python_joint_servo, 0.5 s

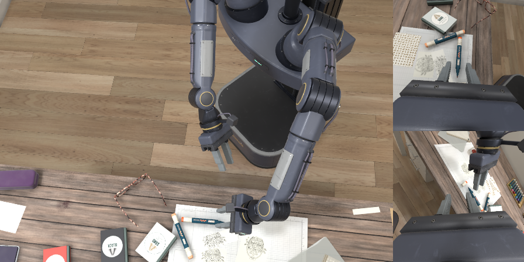R joints -39 72 -4 66 49 22 58, 529 307 142, 20 72 -66, 84 22 49, 36. L joints 32 56 -5 58 37 52 78, 642 417 78, 48 -46 -75, -69 -72 0, 36. Torso joints 508. Camera 798 672 1342, -20 -39 -90, -79 61 -8
right.servo_j([-0.689, 1.253, -0.068, 1.152, 0.852, 0.389, 1.017])
right.gripper.move(0.036)
left.servo_j([0.551, 0.986, -0.080, 1.005, 0.643, 0.910, 1.361])
left.gripper.move(0.036)
torso.move(0.508)

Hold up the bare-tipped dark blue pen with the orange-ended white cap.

right.servo_j([-0.696, 1.261, -0.074, 1.141, 0.849, 0.387, 1.022])
left.servo_j([0.553, 0.994, -0.076, 1.003, 0.647, 0.900, 1.354])
